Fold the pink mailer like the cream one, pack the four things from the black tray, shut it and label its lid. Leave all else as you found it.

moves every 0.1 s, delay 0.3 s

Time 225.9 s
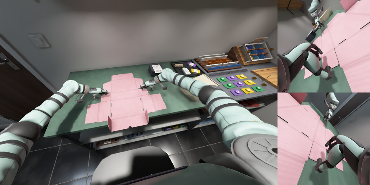C551 R520643374479598500402479505031t513509591i513569591m505537562e582581313 L438643356519598509412521457031t513491591i513431592m505464563e405588274 E489547

hold
hold
hold
R499498498 L501498499
R499497497 L501497498
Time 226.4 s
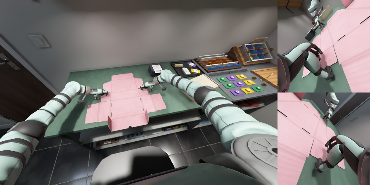C551 R520644375479598501402479505031t513509591i513569591m505537562e581582313 L437644357519598510413521456031t513491591i513431592m505464563e405589275 E489547

hold
R501498498
hold
hold
R500503498 L501503497
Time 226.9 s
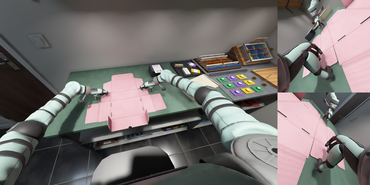C551 R520644374479598501402479506031t513509591i513569591m505537562e581582313 L438644357519598510413521456031t513491591i513431592m505464563e405588274 E489547

R499507496500499500500 L503506495500499500500
R497504496 L504504496
R496500497 L505500499
R495498498501500501500 L506499499500500499500
R495497498501500503500 L506498500501500497500
R496493498500500506500 L505494500503500494500
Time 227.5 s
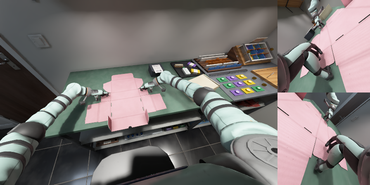C551 R519646373479598500402479505031t513509591i513569591m505537562e580583313 L439646356518598510413521455031t513491591i513431592m505464563e405590273 E489547

R497488498500500510500 L504489499505500491500
R496483497501500512500e502509493 L504483499505500490500
R494480496501500512500i500498500e502510493 L506479500505500489500i500502499
R490477495500500512500t501507499i500497500m500500499e501509494 L510476500506500489500t501493499i500503499m500500499
R486476494500500512500t501508499i500496500m500500498e499511494 L515476501506500489500t501492499i500504500m500500498
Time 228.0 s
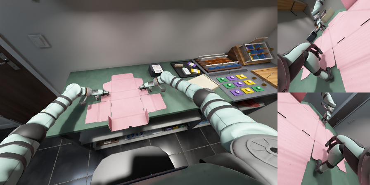C551 R518643373469595501405469505034t512506592i513569591m505537562e582585311 L440643356527595514415531456034t512494592i513431592m505464563e405592271 E489547

R479478494500500511500t502508499m500500497e496510495 L521478503505500490500i500502500m500500497
R474485494500500509500t503507499i500497500 L526485504503500492500t502492499i500503500
R471497493t503506499i500497499m500500498 L530496506t503493499i501503499m500500498e510505505
R469506493t503506500i501495499m500500498 L533506507t503493499i500505499m500500498e513504507
R468512493499500496500t502502500i500495499m500500498 L533513507498500503500t502497500i500505499m500500498
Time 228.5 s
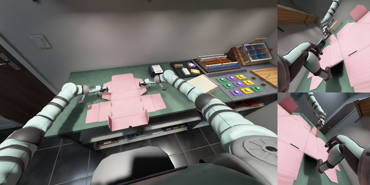C551 R511630373452587502413452504027t510511590i513566591m505537560e583589310 L446630359543587523422549460028t510490591i513435591m505464560e404593271 E489547

R469511494500501490500i500497500 L532511507496500508500i500503500m500500498
R473511492500501487500t501501500 L527511504494500512500t501499500m500500499
R477515491500500485500t501502500i500498500m500500501 L524515501494499514500t501498500i500502500m500500501
R482517493500500486500t501503500i500497500 L519517501495499513500t501497500i500503500m500500501
R487517496500500489500t501504500i501496500 L513517501495500510500t501496500i501504500
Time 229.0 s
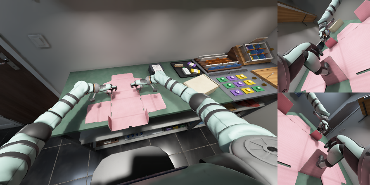C551 R495634367459591502409459505017t513519589i514560590m505537557e575588310 L463634360537591518419541458016t513481589i514440590m505464557e411591276 E489547

R492512498500500493500t501504500i501496500 L508513501497500506500t501496499i501504499
R496508499500500496500t501505499i501496499m500500499 L504508501498500503500t501495499i501505499m500500499
Rt500498501i499504502m500500504 L503502499499500502500t500502501i499496502m500500504
Ri499506502 Lt500504502i499493503
Rt499495502i498508502m500499503 L502498498t499506503i498491503
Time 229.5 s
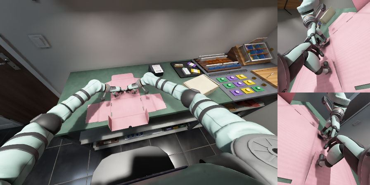C551 R488643366478597501403478505010t514523589i515554590m505537558e567586313 L470643362520597510414522455009t514477589i515446590m505464558e418589282 E489547

Ri499507501m500500501 Li499492502
Rt500497501i499507501 Lt500503501i499493501
R498497498t500496501i499509501 L503496499t500504501i499492500
R499487498i499509500 L501486499t500504500i499491499
R502474499t499496500i499509500 L497474499t500504500
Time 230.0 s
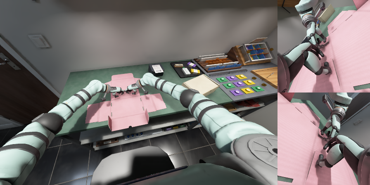C551 R489644366479598501402479505013t514521590i514555591m505536562e566587313 L470644362519598509413521455013t514479591i514444592m505464562e418589282 E489547

R511465501t499495500i499509499e517479508 L489465496t499505500i499490499
R519463500500499498500t499495499i499508499 L478461493t499505499i499492499
R515474483500496496500i500503499 L469465484500501500500t499504499i499496499
R506489465500493493500t499496500i500501500 L463474473t499503500i500499500e460487478
R502500458499493492500t500497500 L460487467500503500500t500502500i500501500
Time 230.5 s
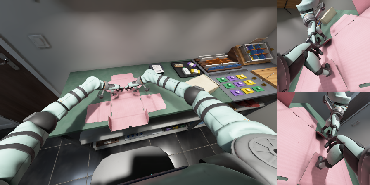C551 R492633367479598501402479505025t513515591i513567592m505536562e575579316 L466633361519598510413521455024t514486591i513433591m505464562e409583280 E489547

R501507459499494492500t500497500i500501500 L459500463500505500500t500502500
R501516467500496493500 L460509463500506500500
R502523475500499494500 L462513463499507500500i500499500
R503528479500501494500 L463515463499507499500
R503528483500502495500 L464516463499507500500t500501500
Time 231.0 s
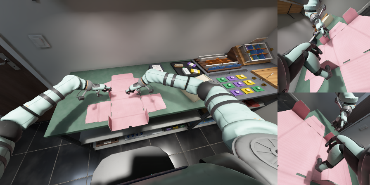C551 R496630351491600500401491495030t513510591i513569591m505536562e583575316 L447625348518598510412521458029t513489591i513431591m505464562e392580268 E489547

R502521489 L467519469499506502500
R501515495 L473522476499504503500
R501512499 L481526485498502505500
R501509500 L488527494498501506500
R502507500 L494517498
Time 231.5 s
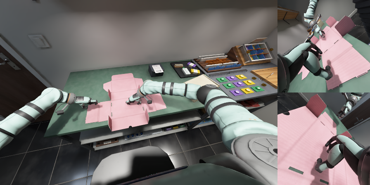C551 R497645341500600500400500496032t513509591i513570591m505536562e583580314 L427634329519598506407520469031t513491591i513431591m505464562e383582251 E489547

L499504500499500502500
hold
Ri500499501 L500499501
L501500501
L501503502
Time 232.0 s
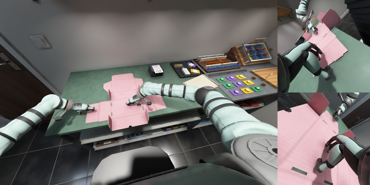C551 R497647342501600501400501496031t513510591i513570591m505536562e582582314 L421645325512599504405512471031t513491591i513431591m505464562e384585251 E489547

Rt499499500 L502507502
L505505502
L508500502500500499500
Ri499500501 L508498502502500495500
L507497502503500491500
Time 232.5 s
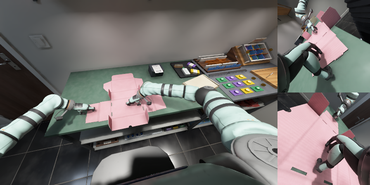C551 R497647342500600501400500496031t513509591i513570591m505536562e582582314 L421647326512599504405512470031t513491591i513431591m505464562e385586252 E489547

L504492501504500488500
L503486501504500486500
L506479501504500486500e498501495
Rt499500500 L510473502504500488500t500497499
L518470504503500490500
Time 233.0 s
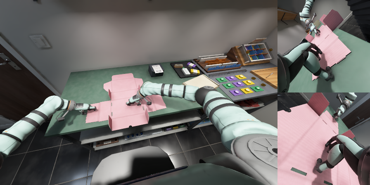C551 R497647342501600501400501496032t513509591i513569591m505536562e582582314 L424645327526596508408527471033t513493591i513431591m505464562e387590250 E489547

L520473504502500492500t500495499
Rt500501500i499502501 L501488500t500494499
Ri499503501 L479506496
L475524496500500501500t500499500e508513498
L485536497499500503500t500502500
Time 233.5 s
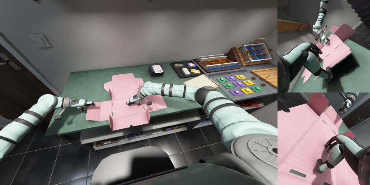C551 R497647342500600501400501496031t512508591i513568591m505536562e583582314 L429631328542590513414544473032t513491591i513431591m505464562e385588248 E489547

L499527499
L511510503500500500500t500502500
L520499505501500497500
Rt501500500 L524492505502500494500
Rt501500501 L522478504503500490500
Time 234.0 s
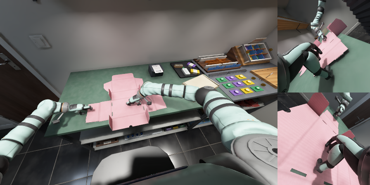C551 R497647342500600501400500496031t512509591i513569591m505536562e582582314 L421644326541590513414543473030t513490591i513431591m505464562e388594248 E489547

Ri499503502 L521464504504500488500e502506495
L524455505503500489500t500496499e501504496
Rt502501500i499504501 L529452506502500491500t500496499
L536456507501500496500t500496499
L541463508500500501500
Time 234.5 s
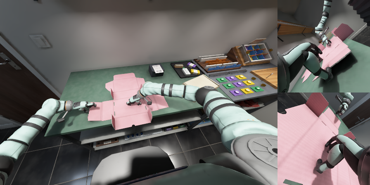C551 R498647342501600501400501496031t511509591i513568591m505536562e583582314 L431635328552584517420555475034t513494591i513431591m505464562e391596248 E489547

L545472510499500505500t500499500
R500507498499500500500 L545480510498500507500
L529488506
Ri499503502 Lt500501500
hold
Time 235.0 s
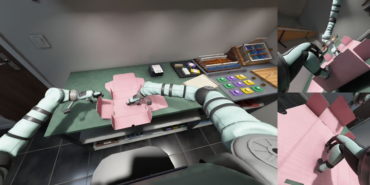C551 R497647342500600501400500496031t511510591i513570591m505536562e582582314 L453613333552584517420555475029t513489590i513431591m505464562e390592255 E489547

Rt502499501 Lt501502500
hold
Rt503499500
Rt504499500 L503499500500500501500
Rt503498500 L512494503499500503500
